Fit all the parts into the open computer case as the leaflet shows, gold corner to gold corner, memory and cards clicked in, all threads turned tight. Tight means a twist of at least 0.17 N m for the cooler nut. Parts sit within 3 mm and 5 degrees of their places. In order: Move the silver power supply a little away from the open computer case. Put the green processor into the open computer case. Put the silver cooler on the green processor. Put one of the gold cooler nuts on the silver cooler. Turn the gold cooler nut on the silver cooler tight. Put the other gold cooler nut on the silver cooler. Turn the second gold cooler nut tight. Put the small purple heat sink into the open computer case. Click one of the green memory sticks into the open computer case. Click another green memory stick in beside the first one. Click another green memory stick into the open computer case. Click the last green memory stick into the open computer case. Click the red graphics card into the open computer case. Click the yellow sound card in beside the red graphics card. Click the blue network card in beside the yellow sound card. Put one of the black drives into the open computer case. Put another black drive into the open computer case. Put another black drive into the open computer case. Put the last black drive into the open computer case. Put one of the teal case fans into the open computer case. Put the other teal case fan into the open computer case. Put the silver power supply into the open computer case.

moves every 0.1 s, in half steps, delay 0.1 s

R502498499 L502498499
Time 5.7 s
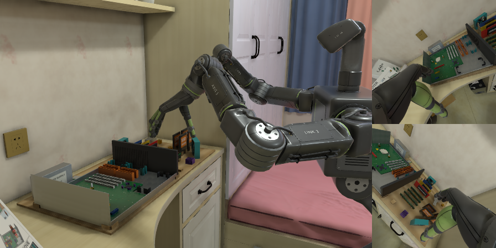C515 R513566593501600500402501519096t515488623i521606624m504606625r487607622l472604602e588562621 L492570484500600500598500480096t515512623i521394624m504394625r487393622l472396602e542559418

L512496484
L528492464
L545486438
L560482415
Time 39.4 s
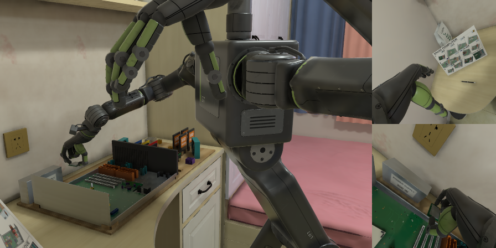C515 R398615532500600500405500532020t517522607i517570608m506545564r490542558l478541552e475550575 L498518342500600500597500524096t515512623i521394624m504394625r487393622l472396602e577518336

R511490475500424500500
R511496475500424500500
R510502476500426500500
R510506476500428500500e494482502
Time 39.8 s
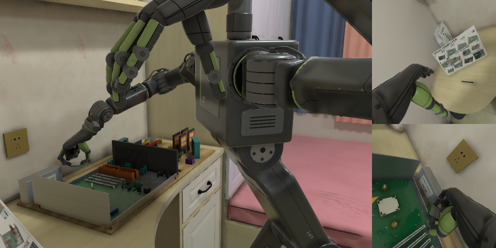C515 R401614525500600500405500468020t517522607i517570608m506545564r490542558l478541552e479543581 L498518343500600500597500524096t515512623i521394624m504394625r487393622l472396602e577518336

R508508477498432501500e489484498
R509508479500434500500
R511508477500434500500
R510508476500434500500
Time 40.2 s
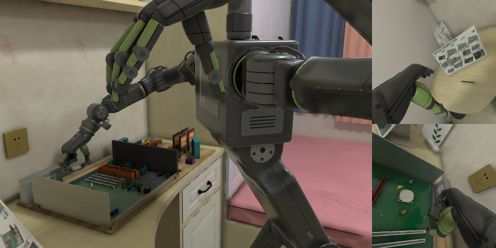C515 R403616521500600500429500430020t517522607i517570608m506545564r490542558l478541552e477541580 L498518343500600500597500524096t515512623i521394624m504394625r487393622l472396602e577518336

R511510475500430500500
R513512473500424500500
R513512473500424500500
R512510472500424500500
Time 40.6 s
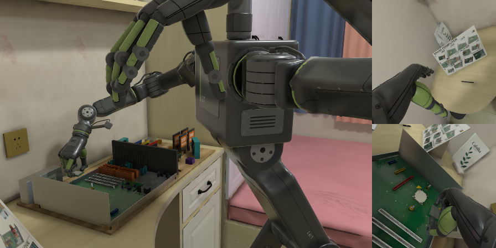C515 R406619514500600500482500402020t517522607i517570608m506545564r490542558l478541552e469548572 L498518343500600500597500524096t515512623i521394624m504394625r487393622l472396602e577518336

R513508473500422500500
R513510473500422500500
R513510473502424499500e451510435
R513510473503424500500e452504433
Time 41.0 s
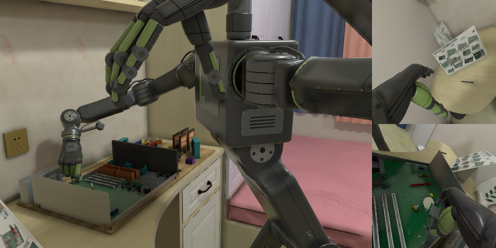C515 R408621509500600500533500406020t517522607i517570608m506545564r490542558l478541552e462552562 L498518342500600500597500524096t515512623i521394624m504394625r487393622l472396602e577518336

R511510475501426502500e457504433
R514510475500428500500
R512508479502436499500
R508510484502448499500e476496446
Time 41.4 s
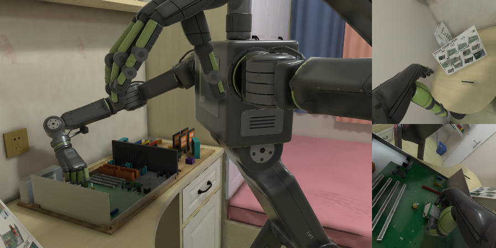C515 R410624503500600500581500442020t517522607i517570608m506545564r490542558l478541552e451554544 L498518342500600500597500524096t515512623i521394624m504394625r487393622l472396602e577518336

R506516491500468500500
R503520498
R504518502500498500500
hold
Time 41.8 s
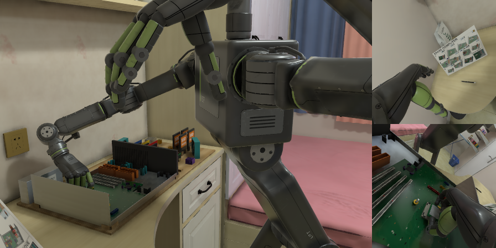C515 R411628501500600500589500454020t517522607i517570608m506545564r490542558l478541552e449554539 L498518342500600500597500524096t515512623i521394624m504394625r487393622l472396602e578518336

hold
hold
R503502500
R506508501
R504508502
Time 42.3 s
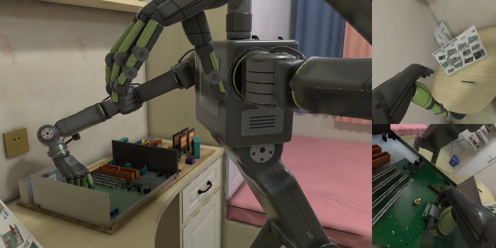C515 R411629501500600500589500454020t517522607i517570608m506545564r490542558l478541552e449555539 L498518342500600500597500524096t515512623i521394624m504394625r487393622l472396602e578518336

R502504503
R502504503
R501504502
R501504502
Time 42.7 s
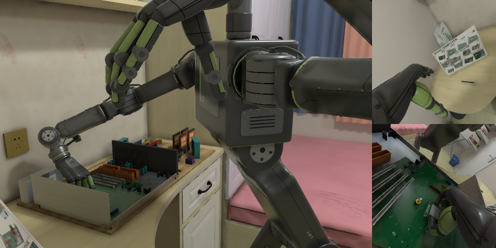C515 R412630501500600500589500454020t517522607i517570608m506545564r490542558l478541552e449555538 L498518342500600500597500524096t515512623i521394624m504394625r487393622l472396602e578518336

hold
R501500502
R501500502
hold
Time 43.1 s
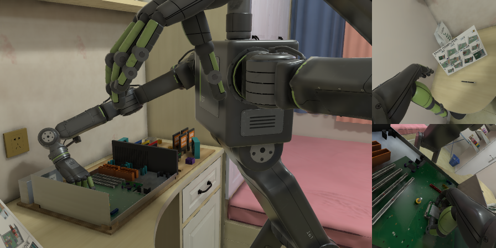C515 R412631501500600500589500454020t517522606i517571608m506545564r490542558l478541552e449556538 L498518342500600500597500524096t515512623i521394624m504394625r487393622l472396602e578518336

hold
hold
hold
R502500503
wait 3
Rt500501500i500497499
Rt500500499i500499500
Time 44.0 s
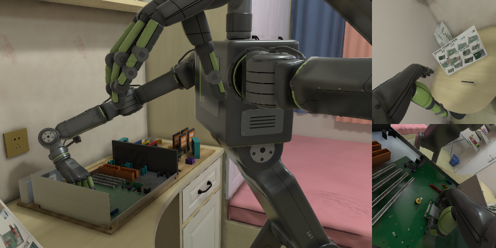C515 R412631501500600500589500454021t517522607i517570608m506545564r490542558l478541552e449556538 L498518342500600500597500524096t515512623i521394624m504394625r487393622l472396602e578518336

Rt500498500i500502500
Rt499496500i500504500
hold
R501500502
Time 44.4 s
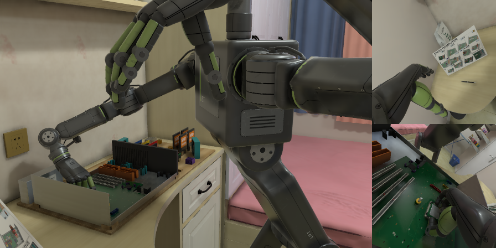C515 R412631502500600501589500454025t516519607i517573607m506545564r490542558l478541552e449556538 L498518342500600500597500524096t515512623i521394624m504394625r487393622l472396602e578518336

Ri499502501
Ri499502501
R501492502i499503501
R501478502i500503501
R501470502m500499502r500500502l500500502
